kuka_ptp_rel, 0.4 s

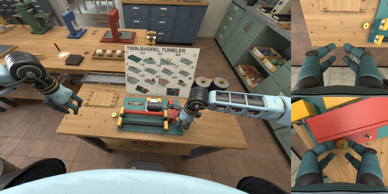R joints 82 54 -105 124 -107 75 -92, 368 -171 37, 1 0 -100, 96 -26 1, 31, tips 19 -22 131, 19 25 132, -19 22 131, -19 -22 131. L joints 73 95 -69 135 -86 91 -50, 331 342 174, 0 0 -100, 1 -100 0, 18, tips 18 17 131, 19 -17 131, -19 -17 131, -19 18 131. Torso joints 770. Base. Camera 128 9 580, 58 4 -81, 8 -100 0

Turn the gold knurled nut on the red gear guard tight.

R: PTP_REL {A1 -0.24, A2 -6.88, A3 1.89, A4 -7.21, A5 2.49, A6 0.58, A7 -0.71}
R: GRIP(27.2)
L: PTP_REL {A1 -0.14, A2 -0.30, A3 -0.14, A4 -0.70, A5 -0.13, A6 -0.08, A7 -0.42}
L: GRIP(18.1)
